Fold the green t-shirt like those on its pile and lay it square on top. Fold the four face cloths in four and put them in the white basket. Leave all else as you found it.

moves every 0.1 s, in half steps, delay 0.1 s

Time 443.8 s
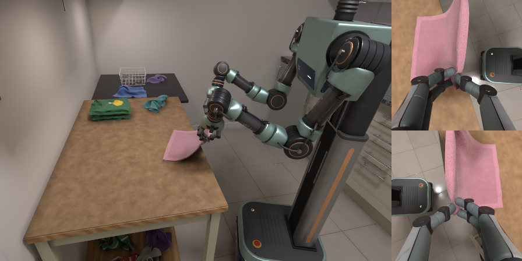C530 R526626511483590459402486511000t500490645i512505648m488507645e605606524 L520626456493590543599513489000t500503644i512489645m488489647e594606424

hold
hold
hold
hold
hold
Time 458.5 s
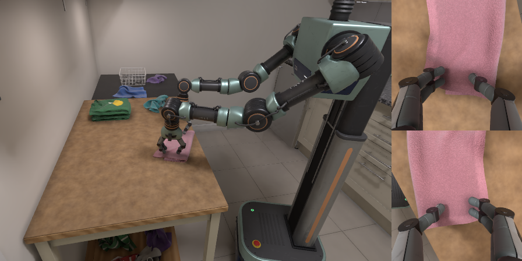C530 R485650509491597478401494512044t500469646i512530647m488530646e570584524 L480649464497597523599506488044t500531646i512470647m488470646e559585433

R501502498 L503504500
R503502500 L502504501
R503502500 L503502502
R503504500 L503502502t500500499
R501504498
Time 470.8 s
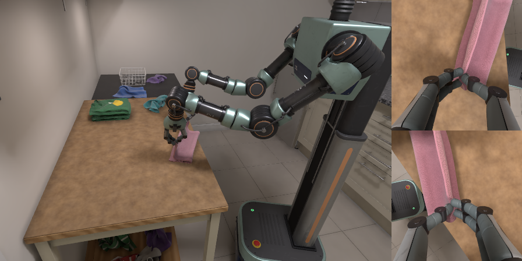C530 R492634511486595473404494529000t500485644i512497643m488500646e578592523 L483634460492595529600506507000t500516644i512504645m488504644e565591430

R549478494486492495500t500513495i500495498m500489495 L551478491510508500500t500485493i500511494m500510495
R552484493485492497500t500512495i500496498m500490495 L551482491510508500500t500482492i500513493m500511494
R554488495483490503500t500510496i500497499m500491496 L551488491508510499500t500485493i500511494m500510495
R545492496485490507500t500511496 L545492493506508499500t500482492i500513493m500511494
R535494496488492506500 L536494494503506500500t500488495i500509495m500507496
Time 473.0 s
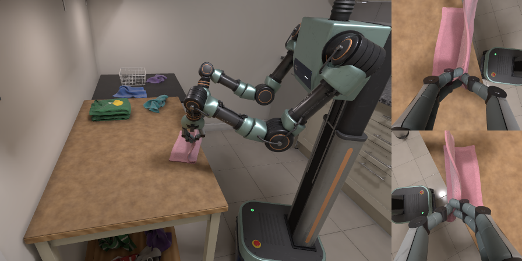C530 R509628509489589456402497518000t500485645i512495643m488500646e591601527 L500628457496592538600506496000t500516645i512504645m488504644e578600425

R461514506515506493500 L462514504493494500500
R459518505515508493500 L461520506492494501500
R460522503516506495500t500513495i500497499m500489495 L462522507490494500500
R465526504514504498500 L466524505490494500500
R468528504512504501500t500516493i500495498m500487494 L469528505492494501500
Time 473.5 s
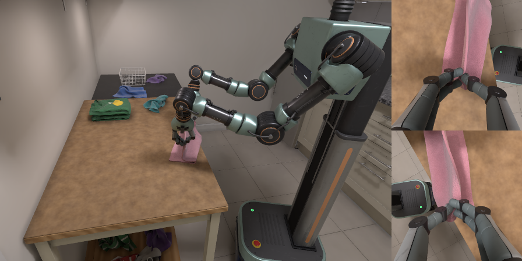C530 R498634510492595469403500523000t500485645i512494643m488500646e582594524 L490634458495595531600504501000t500516645i512504645m488504644e571596429

R472532502513506502500t500512495i500498499m500490495 L472534504492496501500
R474534501513506502500t500514494i500498499m500489495 L476536502490496500500t500489496i500507496m500506497
R480540500510504503500t500512495i500499499m500490495 L480538503492496501500t500491496i500506496m500505497
R484540501508502503500 L486540502494496501500
R492534501504502501500 L492534501494496501500
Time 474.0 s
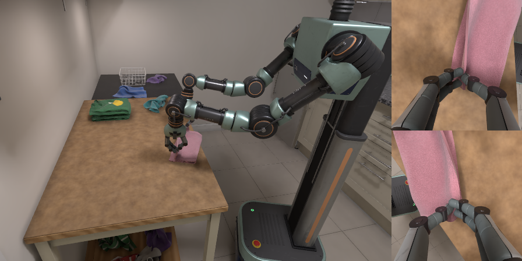C530 R490645511490597479404496527000t500486645i512494643m488501647e576590523 L483645459494597523600505505000t500516644i512504645m488504644e565591431

R497522500503502502500 L497522500i500506497
R502512501 L499510502
hold
R502498501
hold
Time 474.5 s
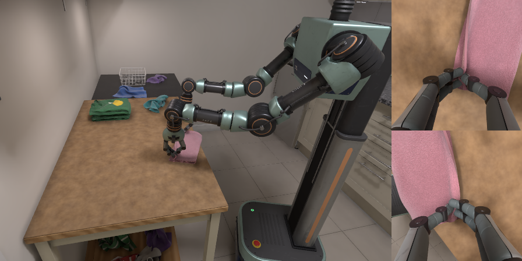C530 R489649511489598481404494528000t500486645i512494643m488501647e575589523 L481649459494598521600505506000t500516644i512504645m488503644e563589432

hold
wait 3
R502498501t500510496i500500499m500491496 L501498498499500502500t500492497i500504498m500504499
R499498502500502503500t500502498i500511503m500503499 L500498500499500504500t500499499i500492500m500492501
R496498502t500491500i500523504m500519500 L499498502t500508501i500477502m500476503
R497498500502500504500t500485501i500527504m500524500 L497498500499500504500t500513501i500471502m500471502
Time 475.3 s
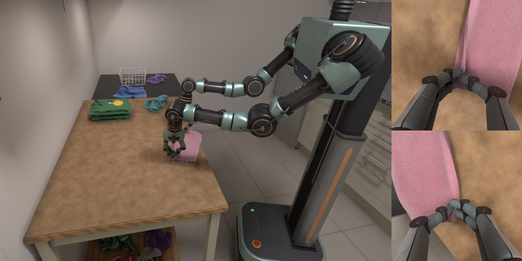C530 R488649511488598482404493529000t500487645i512497643m488503647e575589523 L481650459492598520600507506000t500516644i512501645m488501645e564590432

R496496502502500504500t500483501i500525502m500526500 L494496501499500504500t500513501i500472501m500474501
R497498500500500503500t500490501i500519501m500515500 L496496502499500504500i500484500m500485500
R496496502500500503500t500496500i500511500m500507500 L497496500499500504500t500503500i500493500
R496496502502500504500i500505500m500501500 L497496500499500504500
R496496502502500504500 L496496499499500504500
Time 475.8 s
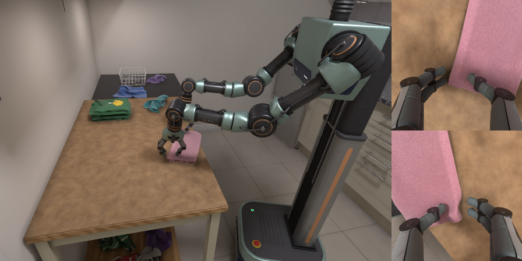C530 R487649512485597483405491528040t500470646i512528647m488528647e575589523 L479649459489597520599510506040t500529645i512472647m488472647e564590432

R497496500500500503500 L496496499
R496496502500500503500 L496496499500500503500
R494496501500500503500 L494496501501500506500
R494496501500500503500 L496496499
R496496502500500503500 L496496499499502504500
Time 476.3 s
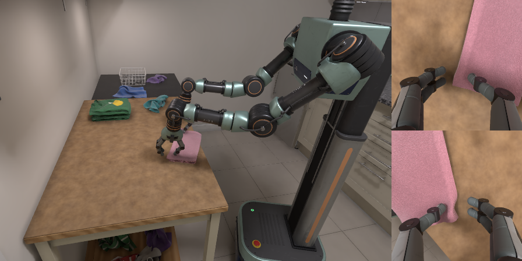C530 R485649512483597484405488528040t500471646i512528647m488528647e575589523 L477649460485597520599514506041t500529645i512472647m488472647e564590432

R499496502
hold
hold
hold
R496500499 L502488501
R487500501 L503480500
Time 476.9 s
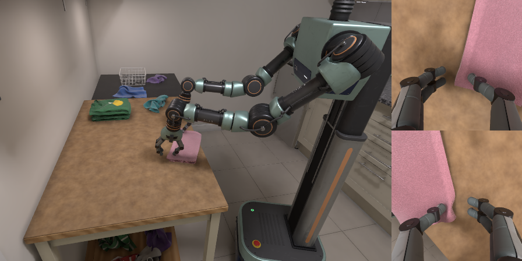C530 R484648512482597484405487528040t500471646i512528647m488528647e575588523 L476649459484597519599515505041t500529645i512472647m488472647e564590432

R483498503 L503478500
R483498503 L503480500
R486500502 L502480501
R486500502 L502480501
R492498501 L503486500
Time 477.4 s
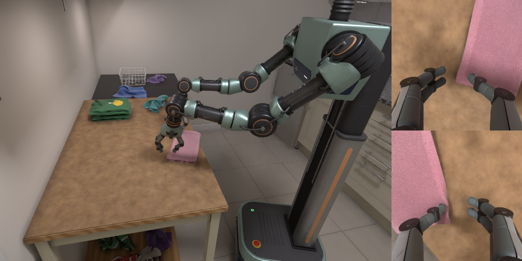C530 R479649513482597484405487528040t500470646i512528647m488528647e570584524 L476644459484597519599515506041t500529645i512472647m488472647e564590433

hold
hold
hold
R500482500t500505500i500496500m500496500 L508494496
R497466500t500506500i500495500m500495500 L511490491
R499456504502492501500i500495500m500495500 L517486487500502503500
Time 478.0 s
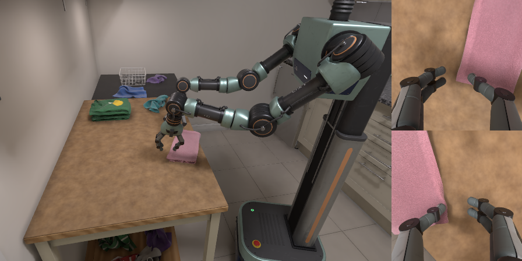C530 R478648513482597484405487528039t500471646i512528647m488528647e568582525 L477642459484597519599515505041t500529645i512472647m488472647e565590433

R502456511504484501500t500507498i500495499m500495499 L520484483
R507466520504476501500t500501500i500498500m500498500 L524482480500502503500
R515474531506468502500 L523482479
R527482542507466500500 L521482481500504500500
R535484550507468500500 L523480482499504502500
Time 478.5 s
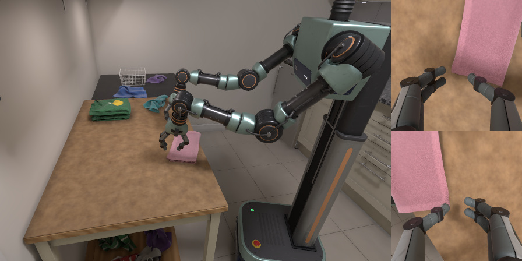C530 R478639517483597484402485511027t500477645i512522646m488522646e568582526 L482638455482596520598518504041t500529645i512472647m488472647e570595430

R540488554506470499500 L523482482
R544488559506472499500 L524482480500502503500
R546490559504474501500 L523482482
R548492557504476501500 L521482481500504500500
R548494560506478499500 L521482481500504500500
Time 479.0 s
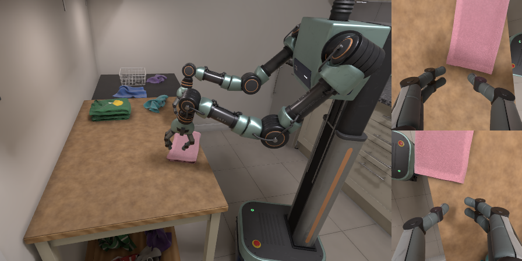C530 R489635533487598486403485482028t500477646i512522647m488522647e575590534 L488633449481596521598519502041t500529645i512472647m488472647e575598427

R548494560506480499500 L521482481500502503500
R549494558504482501500 L523484479500502503500
R550494557503484500500 L523482479
R550496557503484500500 L523482482500504500500
R549496555503484500500 L521482481499504502500
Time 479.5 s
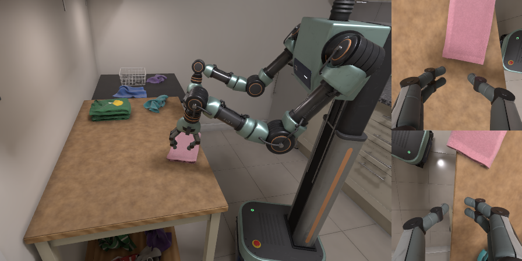C530 R502634549490599488408486464028t500477646i512522647m488522647e585596545 L493629444480596521598521499041t500529645i512472647m488472647e579601423

R550498557503484500500 L521482481
R550496557503486500500 L521482481500502503500
R549496555503486500500 L523482479
R549496555503486500500 L523482479502504501500
R551498555503488500500 L523482479
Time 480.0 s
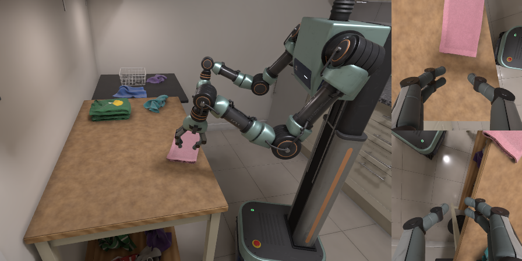C530 R516634565491599489414487450028t500477646i512522647m488522647e597598560 L499624439478595522597523497041t500529645i512472647m488472647e583603418

R551498555503488500500 L521482481499502502500
R551498555503488500500 L521484481499502502500
R550498557503488500500 L521484481500504503500
R551498555503488500500 L521482481
R551496555502488501500 L523482479
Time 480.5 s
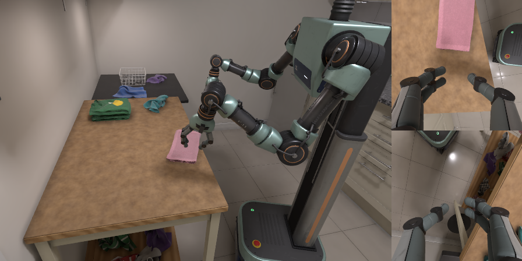C530 R529634580493599491421489440028t500477646i512522647m488522647e611594577 L504620434477595522597525493041t500529645i512472647m488472647e586604410

R551496555502490501500 L523482479500502500500
R550498554503490500500 L523482479500504503500
R551500555503490500500 L523482479
R553498553502490501500 L523484479500502503500
R554498555502490501500 L523482479
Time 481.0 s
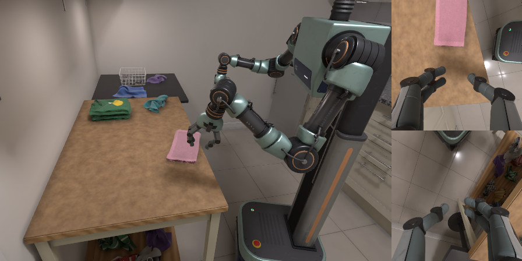C530 R543634596493599492428490432028t500477646i512522647m488522647e626581595 L510615429476594523596526491041t500529645i512472647m488472647e589604401

R551496552503490500500 L521482481500504500500
R543496543503492500500 L517486483500504500500
R529498528502494501500 L512492487
R515498513 L506496492
hold
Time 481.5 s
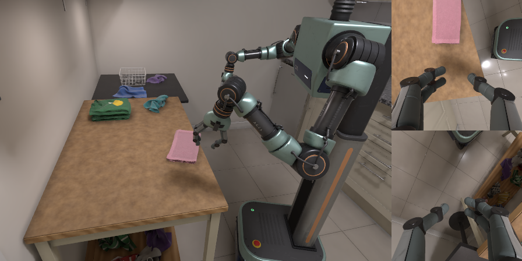C530 R555634609493600493434491426028t500477646i512522647m488522647e636558608 L515612424476594524596527489041t500529645i512472647m488472647e591602391

hold
hold
B500500501
B500502507
B499505518
R502496497 B498509531
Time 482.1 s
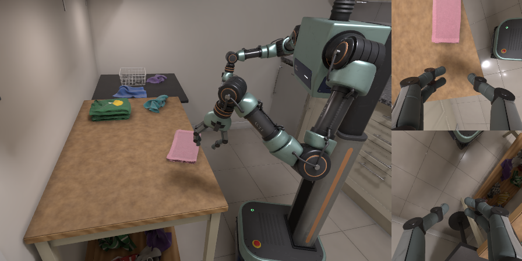C530 R554634608493600493434490425028t500477646i512522647m488522647e635556608 L515611423476594523596527490041t500529645i512472647m488472647e592602390

B498512544
B498515555
B497517563
B497518568
B497519573
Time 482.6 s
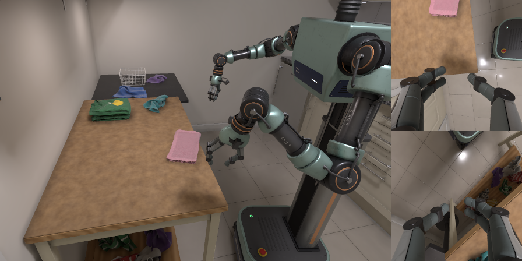C530 R532634584495600492448491415028t500477646i512522647m488522647e612556598 L526612395472594519596527507041t500529645i512472647m488472647e607602375

B496519574
B496520575
R504496501500500500500 B497519571
R504496498 L504498498 B497516562
B497514554
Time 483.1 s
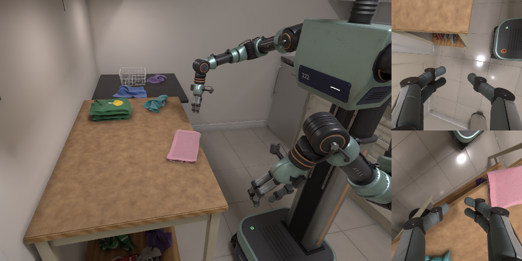C530 R507634540497600491474491404028t500477646i512522647m488522647e579556575 L554611356468594510590527533041t500529645i512472647m488472647e637602360

B498512546
B499509535
B499506522
hold
hold
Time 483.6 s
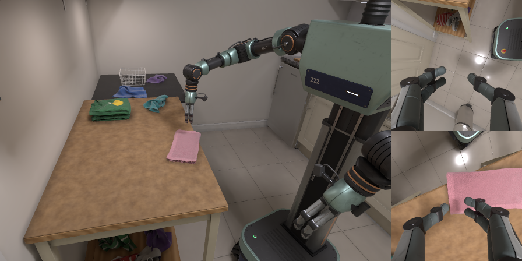C530 R498634512499600491489491401028t500477646i512522647m488522647e565557559 L573611338467594505584527547041t500529645i512472647m488472647e655602355

hold
hold
hold
hold
R506508502
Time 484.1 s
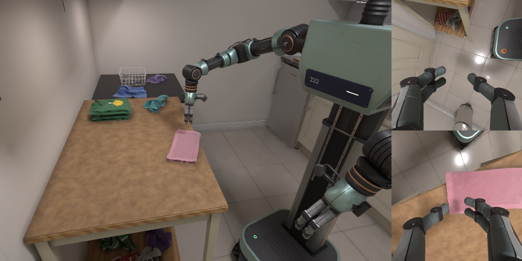C530 R498634513499600491489491401028t500477646i512522647m488522647e565556559 L573611339467594505584527547041t500529645i512472647m488472647e654602355

R505520506
R506534509
R507544508
R506548505
R504546501
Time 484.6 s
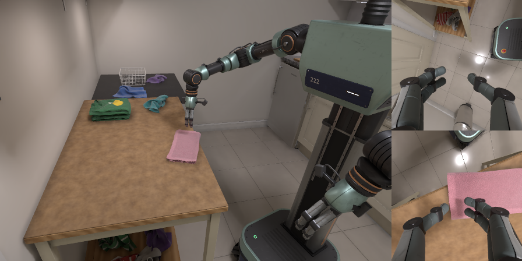C530 R499641514499600491489491401028t500477646i512522647m488522647e567563557 L573611339467594505584527547041t500529645i512472647m488472647e654602355

R504536498
R502528497
R501512498
hold
R503498500
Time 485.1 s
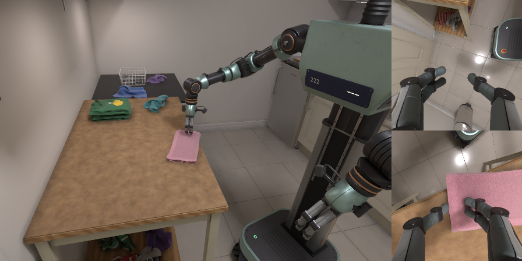C530 R499651514499600491489491401028t500477646i512522647m488522647e570574552 L573611338467594505584527547041t500529645i512472647m488472647e654602355

R503498500
hold
R503500500
R503502500
R501502498
R501502498
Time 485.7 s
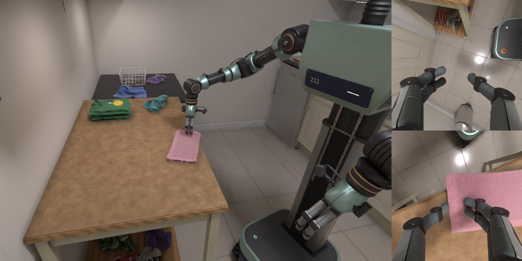C530 R499651514499600491489491401028t500477646i512522647m488522647e570574552 L573611339467594505584527547041t500529645i512472647m488472647e655602355

R503504500
R503504500i500501500m500501500
hold
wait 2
R503502500t500505500i500496501m500496501
hold
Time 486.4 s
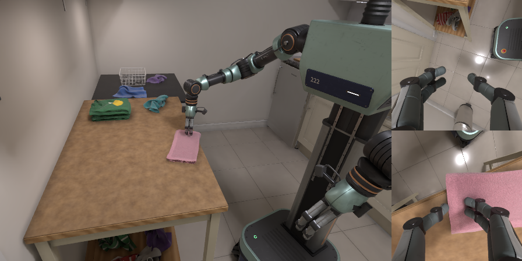C530 R499652514499600491490491401028t500477646i512522646m488522646e571575551 L573611338467594505584527547041t500529645i512472647m488472647e654602355

R502504501t500505500i500496500m500495500
Rt500506500i500494500m500494500
R503504502t500506500i500494500m500494500
Rt500506500m500494500
Rt500506499i500493499m500493499
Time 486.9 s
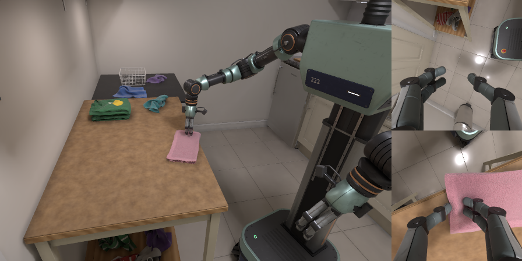C530 R499652513498600490490490401018t500483646i512519647m488519647e571575551 L573611338467594505584527547041t500529645i512472647m488472647e654602355

Rt500506500i500492499m500497499
Rt500506500i500497499
Rt500506500
R504504505t500507499
Rt500503499i500496499m500497499
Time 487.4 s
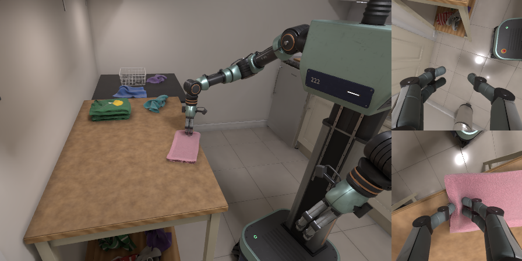C530 R499652513498600490490490401011t500489646i512518648m488518647e571575551 L573611338467594505584527547041t500529645i512472647m488472647e654602355

Rt500512494i500488496m500489496
Rt500520488i500480492m500481492
R502504504503500500500t500525484i500475489m500476490
R502504504t500521486
Rt500520487
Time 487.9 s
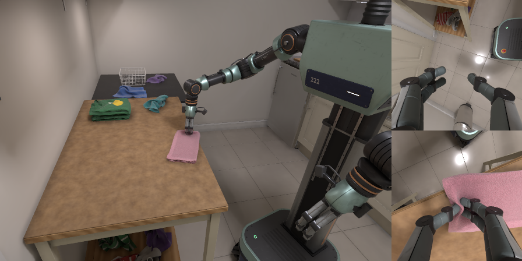C530 R499652513499600491490490401000t500498643i512513646m488514646e571575551 L573611338467594505584527547041t500529645i512472647m488472647e654602355

hold
Ri500480491
R504504505
hold
hold
R504506505
hold
R502504507
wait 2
R502498504
R503490502
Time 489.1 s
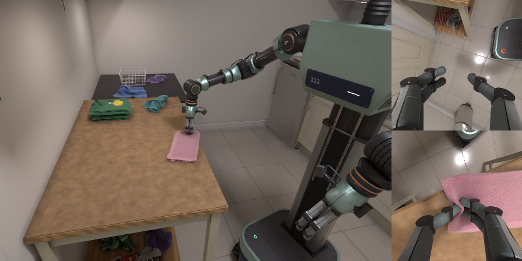C530 R499652513498600491490491401000t500498643i512512646m488514646e571576551 L573611338467594505584527547041t500529645i512472647m488472647e654602355

R501482498
R502472494
R501466491
R503468492
R502474494
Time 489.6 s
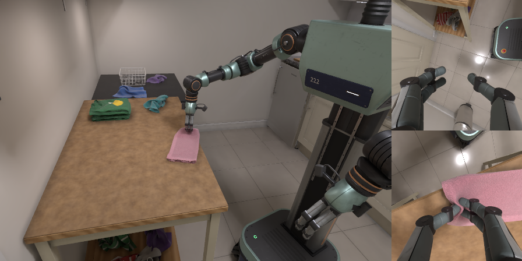C530 R499646512499600491490491401000t500497643i512511646m488513646e569572553 L573611339467594505584527547041t500529645i512472647m488472647e654602355

R501480496
hold
hold
hold
hold
R502488494
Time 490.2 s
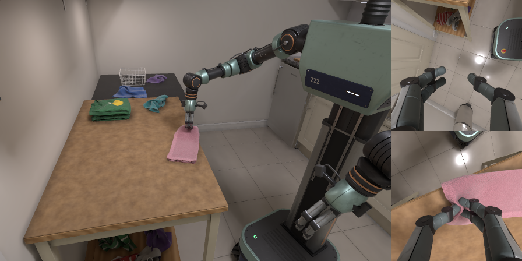C530 R499643511499600491490491401000t500497643i512511646m488513646e568569554 L573611339467594505584527547041t500529645i512472647m488472647e654602355

R501480488
R500472480
R500466473
R499464467
R498464466
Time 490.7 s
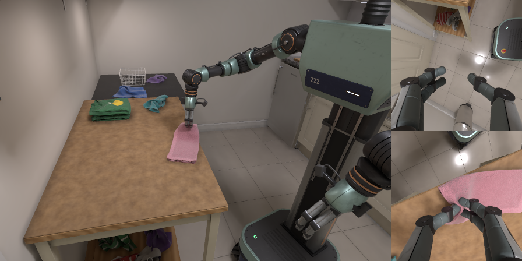C530 R498637506499600492490491401000t500497643i512511646m488513646e567569553 L573611339467594505584527547041t500529645i512472647m488472647e655602355

R499466464
R498470462
R498472462
R498474459
R498482459
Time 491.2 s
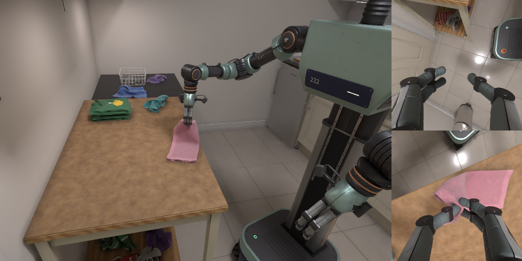C530 R497629496499600491490491401000t500497643i512511646m488513646e564575547 L573611339467594505584527547041t500529645i512472647m488472647e654602355

R497488456
R497490453
R497492456
R499496464
R499498474
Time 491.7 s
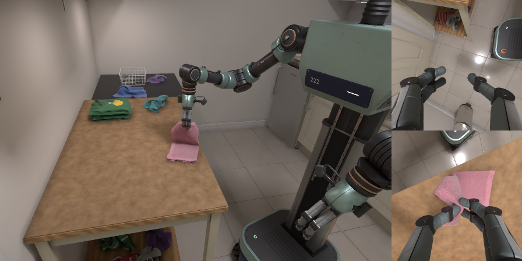C530 R496626484499600491490491401000t500497643i512511646m488513646e561586533 L573611338467594505584527547041t500529645i512472647m488472647e655602355

R501498488
R502496497
hold
hold
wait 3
R500502493502500501500
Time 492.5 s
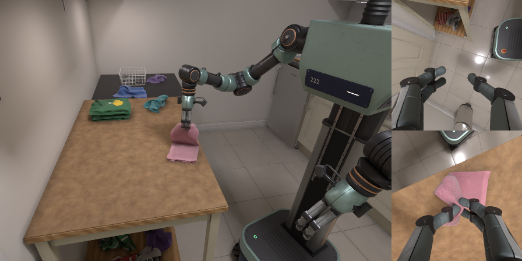C530 R496626481499600491490491401000t500497643i512511646m488513646e561589528 L573611338467594505584527547041t500529645i512472647m488472647e655602355

R500506483506500502500
R500510473509500504500
R499514464512500507500
R499518464514502505500
R500520466514502505500
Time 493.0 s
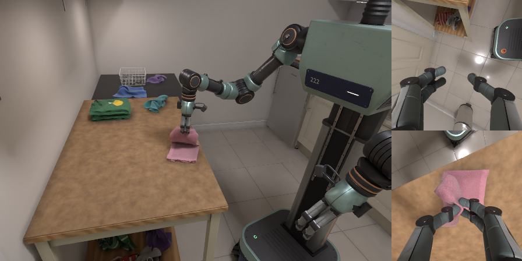C530 R495629475496600499490498401000t500497643i512511646m488513646e562595517 L573611338467594505584527547041t500529645i512472647m488472647e655602355

R499522467518500503500
R498524469520500500500
R498528469521500498500
R500530473521500498500
R499532477520500497500
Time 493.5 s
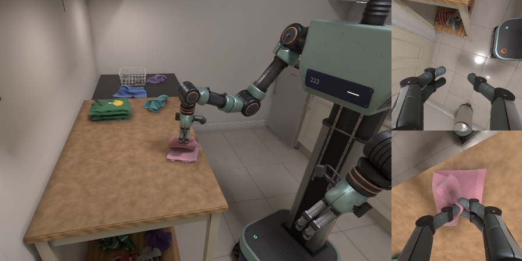C530 R494637466496599516490516402000t500497643i512511646m488513646e564600495 L573611338467594505584527547041t500529645i512472647m488472647e655602355

R498534479518500496500
R500534483514502495500
R501534486509502494500
R500528490506502492500
R501520496
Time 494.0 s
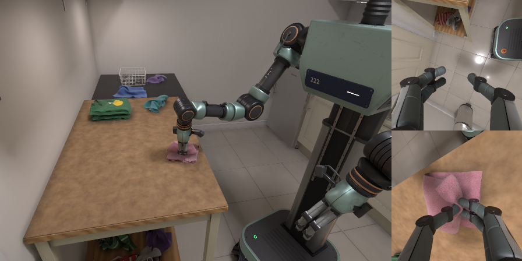C530 R494646461501596529490529405000t500497643i512511646m488512646e564599481 L573611338467594505584527547041t500529645i512472647m488472647e655602355

R501510498501500498500
hold
hold
hold
R501500498497500500500t500517489i500484493m500483493
R499498494494500501500t500503496i500494497m500493497
